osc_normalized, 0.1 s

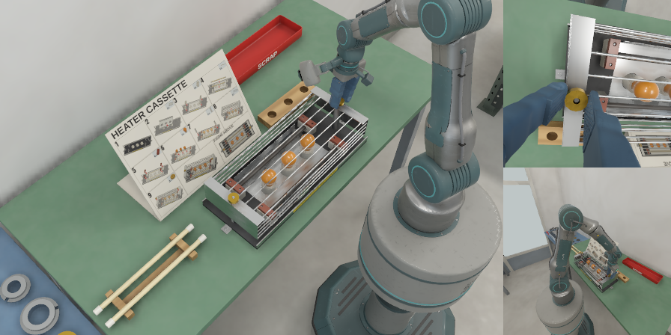R 418 -91 130, 3 12 -99, 15 98 12, 28. Base. Camera -171 858 1347, 41 -41 -82, -72 -69 -2

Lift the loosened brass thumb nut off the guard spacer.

[-0.017, -0.005, 0.000, -0.002, 0.001, 0.350, 0.57, 0.000, 0.000, 0.000]
